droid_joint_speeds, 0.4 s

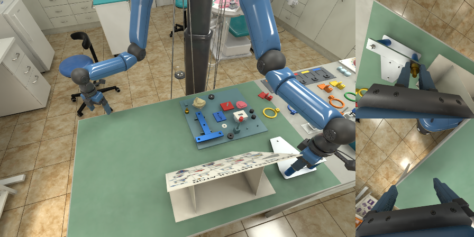R joints 24 15 88 0 -103 -24, 492 -397 66, 0 0 -100, 0 100 0, 94. L joints 34 43 51 0 -94 -164, 570 552 116, 0 0 -100, 77 -64 0, 25. Torso joints 770. Base. Camera 957 212 761, -58 -21 -79, -29 96 -4

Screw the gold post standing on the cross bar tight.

[0.00, 0.00, 0.00, 0.00, 0.00, 0.00, 0.00, 0.00, -0.01, 0.01, -0.01, 0.00, 0.46, 0.60, 0.000, 0.000, 0.000, 0.000]
